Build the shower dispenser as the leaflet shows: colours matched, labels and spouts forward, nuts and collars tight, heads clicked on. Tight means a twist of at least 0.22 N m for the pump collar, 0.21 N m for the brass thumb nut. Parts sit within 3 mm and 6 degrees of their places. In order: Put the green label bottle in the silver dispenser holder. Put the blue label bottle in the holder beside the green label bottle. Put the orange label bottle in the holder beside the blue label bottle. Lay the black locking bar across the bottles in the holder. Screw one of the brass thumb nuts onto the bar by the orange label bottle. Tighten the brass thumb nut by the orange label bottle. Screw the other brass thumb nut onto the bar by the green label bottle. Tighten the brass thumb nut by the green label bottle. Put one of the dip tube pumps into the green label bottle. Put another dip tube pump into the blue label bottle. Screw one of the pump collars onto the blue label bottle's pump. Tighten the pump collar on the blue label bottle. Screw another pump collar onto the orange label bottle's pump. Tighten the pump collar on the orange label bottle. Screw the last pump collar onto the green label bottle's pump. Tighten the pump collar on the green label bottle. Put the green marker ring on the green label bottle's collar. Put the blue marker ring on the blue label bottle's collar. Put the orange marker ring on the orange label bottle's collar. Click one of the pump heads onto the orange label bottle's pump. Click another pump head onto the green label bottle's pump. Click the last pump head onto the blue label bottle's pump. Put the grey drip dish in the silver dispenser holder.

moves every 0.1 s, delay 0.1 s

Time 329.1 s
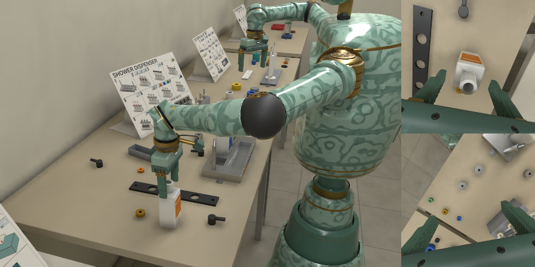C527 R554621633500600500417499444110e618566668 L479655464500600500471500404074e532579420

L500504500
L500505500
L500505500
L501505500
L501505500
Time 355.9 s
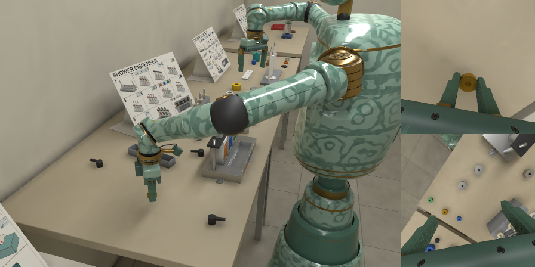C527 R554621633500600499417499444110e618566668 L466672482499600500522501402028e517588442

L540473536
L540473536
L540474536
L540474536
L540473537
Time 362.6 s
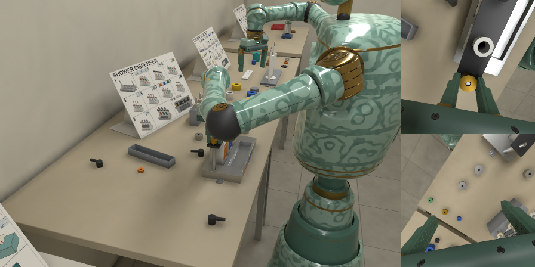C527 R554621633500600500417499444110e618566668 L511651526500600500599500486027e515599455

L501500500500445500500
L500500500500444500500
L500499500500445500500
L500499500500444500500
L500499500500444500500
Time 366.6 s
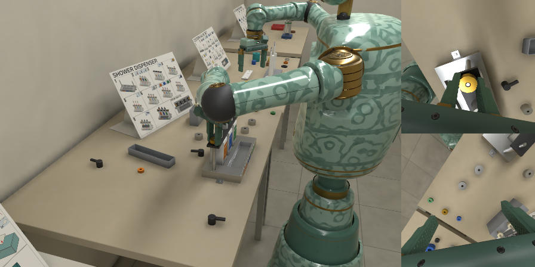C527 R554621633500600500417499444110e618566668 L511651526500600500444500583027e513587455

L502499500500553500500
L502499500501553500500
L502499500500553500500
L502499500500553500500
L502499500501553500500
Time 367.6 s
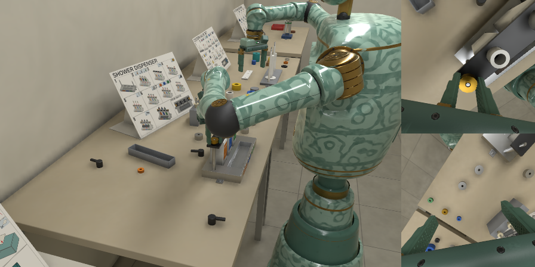C527 R554621633500600499417499444110e618566668 L511651526499600500598501518027e515597455

L501499499500531500500
L501499499500511500500
hold
hold
L501499499500494500515
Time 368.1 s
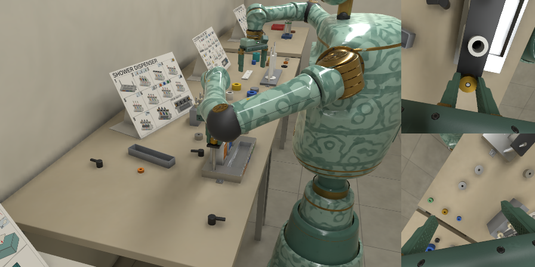C527 R554621633500600499417499444110e618566668 L511651526500600500595500470027e516599455

L501499499500486500512
L500499499500469500500
L500500500500453500500
L500500500500446500500e498493500
L501500500500444500500
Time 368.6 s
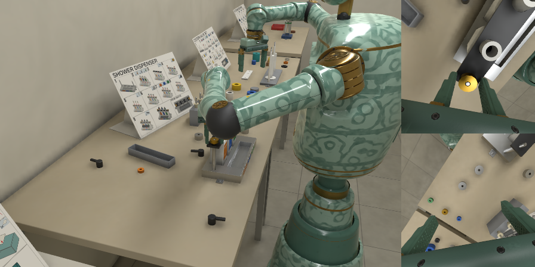C527 R554621633500600500417499444110e618566668 L511651526499600500599501513039e515597454

L501499500500444500500
L500499500500445500500
L500500499500445499500
L501500499500444499500
L501499500500445500500
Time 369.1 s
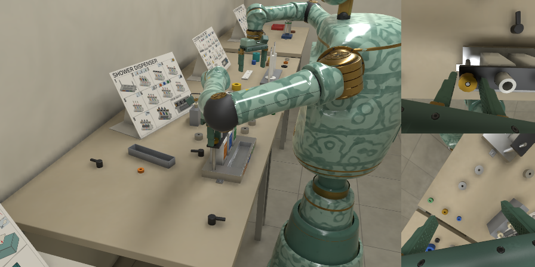C527 R554621633500600500417499444110e618566668 L511651526500600500539500592039e514592455

L500499500500445500500
L500499500500445500500
L500499500500445500500
L501500500500444500500
L501500500500444500500
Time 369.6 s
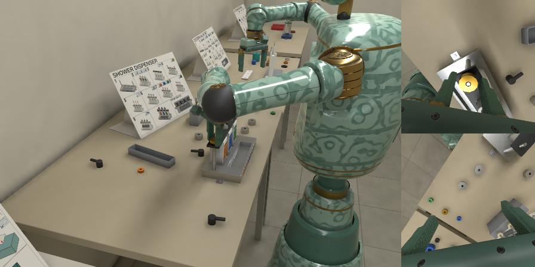C527 R554621633500600500417499444110e618566668 L511651526500600500440500580039e513586455

L500499500500445500500
L500499500500445499500
L500500500500445499500
L501500499500445500500
L501499499500445500500
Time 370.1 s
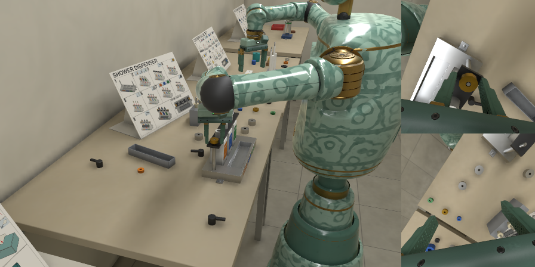C527 R554621633500600500417499444110e618566668 L511651526500600500401500489039e512581456

L500499500500445500500
L500500500500444499500
L500499500500444499500
L501499500500445500500
L501500500500445500500
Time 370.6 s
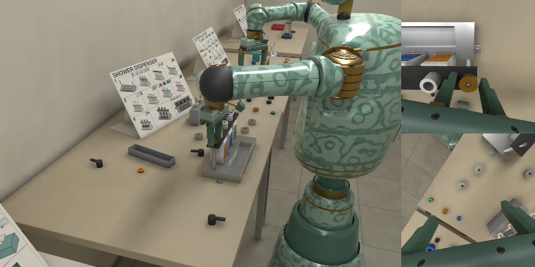C527 R554621633500600500417499444110e618566668 L511651526500600500459500409039e511575458

L500500499500445500500e500493502
L500499499500449500461
L500499500500468500500
L501500500500492500500
L501500500500521500500
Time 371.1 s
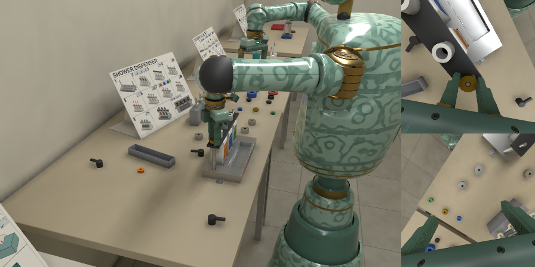C527 R554621633500600500417499444110e618566668 L511651526500600500545500411027e511570459

L501500500500543500500
L501500500500552500500
L501500500500553500500
L501500500500553500500
L501500500500553500500
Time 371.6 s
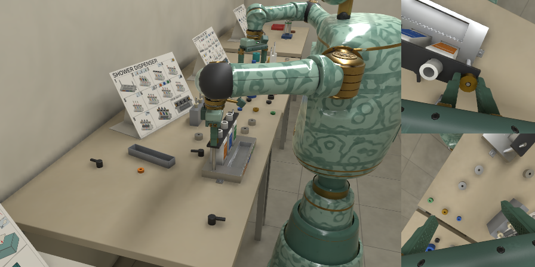C527 R554621633500600500417499444110e618566668 L511651526500600500477500403027e511574458

L501500500500553500500
L501500500500553500500
L501500500500554500500
L501500500500553500500
L501500500500553500500
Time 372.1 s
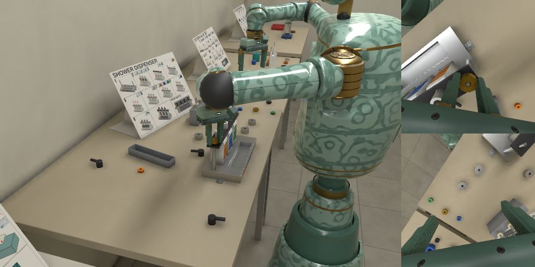C527 R554621633500600500417499444110e618566668 L511651526500600500406500467027e512579457

L501500500500553500500
L501500500500553500500
L501500500501553500500
L501500500501553500500
L501500500500553500500
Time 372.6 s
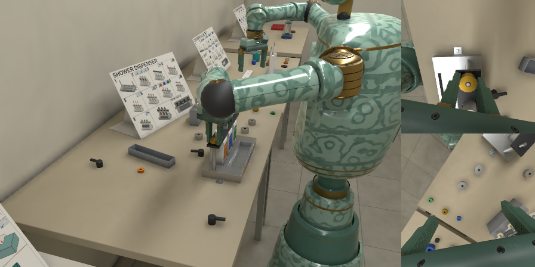C527 R554621633500600500417499444110e618566668 L511652526500600500421500561027e512585455

L501500500500553500500
L501500500500554500500
L501500500500553500500
L501500500501553500500e503514498
L501500500501553500500
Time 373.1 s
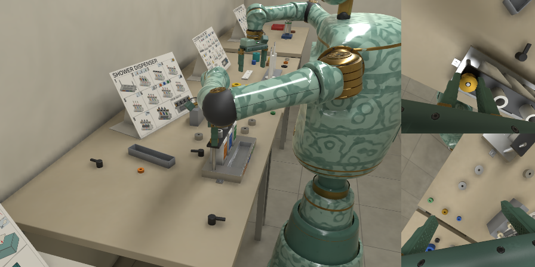C527 R554621633500600500417499444110e618566668 L511652526500600500508500600027e513589455

L501500500500553500500
L501500500500553500500
L501500500501553500500
L501500500501554500500
L501500500501550500500
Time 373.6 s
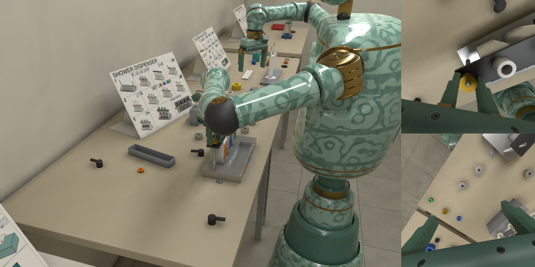C527 R554621633500600500417499444110e618566668 L511652526500600500588500547027e515595455

L501500500501531500500
hold
hold
L501500500500500500500
hold
L501500500500499500515
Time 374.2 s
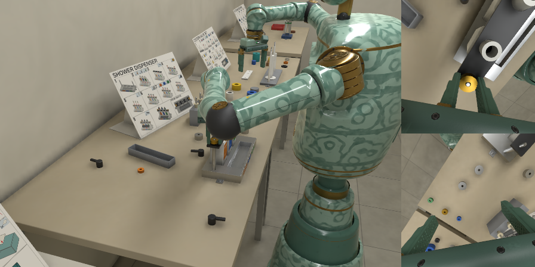C527 R554621633500600500417499444110e618566668 L511652526500600500600500501027e515598454

L501500500500494500512
L500499500500486500500
L500499499500470500500
L500500499500454500500
L500500500500446500500
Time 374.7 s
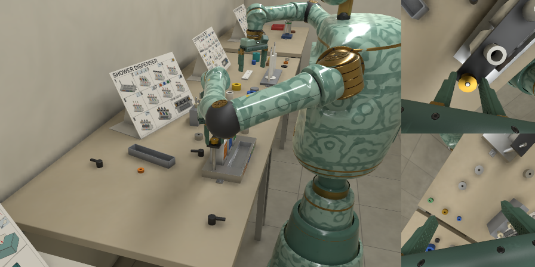C527 R554621633500600500417499444110e618566668 L512652526500600500597500525039e515596454

L500499500500445500500
L501499500500445500500
L501499500500444500500
L500499500500444500500
L500500500500445500500
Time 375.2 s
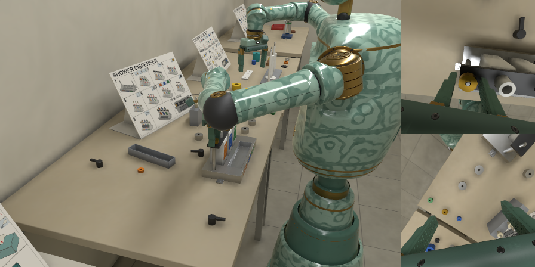C527 R554621633500600500417499444110e618566668 L512652526500600500529500596039e514591455

L500500500500445500500
L500499500500445500500e499494501
L501499500500445499500
L501500499500445499500
L500500499500444500500
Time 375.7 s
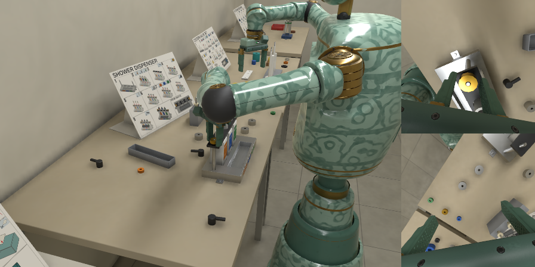C527 R554621633500600500417499444110e618566668 L511652526500600500432500574039e513586455

L500499500500444500500
L501499500500445500500
L501500500500445500500
L500500500500445500500
L500499500500445500500
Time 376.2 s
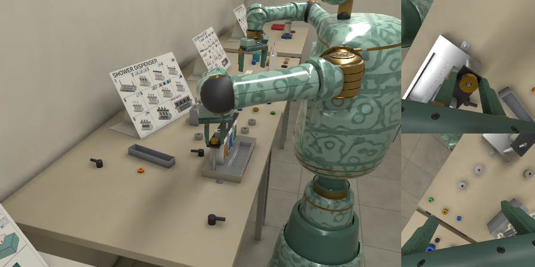C527 R554621633500600500417499444110e618566668 L512652526499600500402499479039e512581456

L500499500500444499500
L501500499500445499500
L500499499500445500500
L501499500500445500500
L501499500500445500500
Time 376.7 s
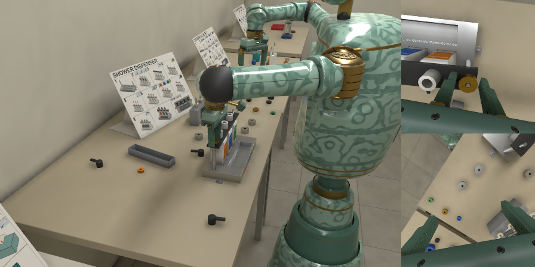C527 R554621633500600500417499444110e618566668 L511652526500600500469500405039e511575458

L500500500500445500500
L500500500500444500500
L500499500500448500461
L501499500500468500500
L501500499500492500500
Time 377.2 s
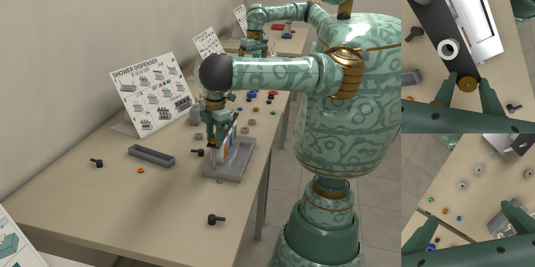C527 R554621633500600500417499444110e618566668 L511652526500600500564500423035e511569460

L501500499501520500500
L501500500500542500500
L501500500500552500500
L501500500501553500500
L501500500500553500500
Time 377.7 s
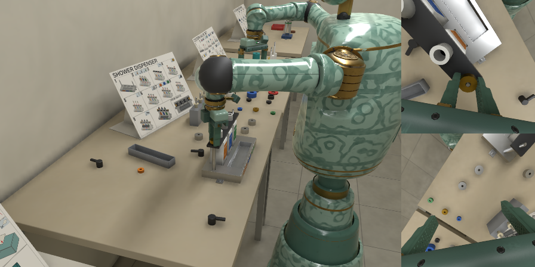C527 R554621633500600500417499444110e618566668 L511652526500600500528500404027e511571459

L501500500500552500500
L501500500500552500500
L501500500500552500500
L501500500500553500500
L501500500500553500500
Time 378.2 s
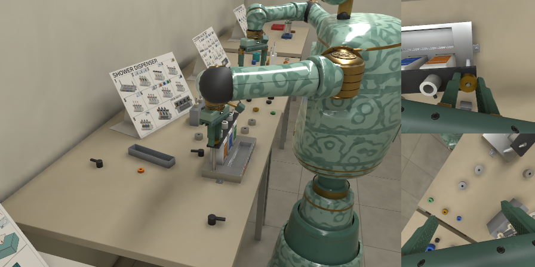C527 R554621633500600500417499444110e618566668 L511652526499600500436499423027e511576457

L501500500500552500500e501514496
L501500500500552500500
L501500500500553500500
L501500500500553500500
L501500500500552500500
